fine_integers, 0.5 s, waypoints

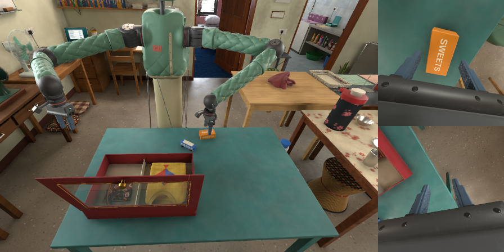R 794 -446 243, 10 0 -100, -30 -95 -3, 45. L 617 288 67, 0 0 -100, -99 -14 0, 77. Base. Camera 1502 96 813, -77 6 -63, 5 100 3
79444,-44581,24315,-30847,4800,-1520,4485,61700,28792,6672,23671,-20642,-46,7724,0,0,0

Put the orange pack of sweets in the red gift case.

79497,-44642,24256,-30846,4801,-1510,4485,61649,28899,2358,23777,-20547,21,6471,0,1,0
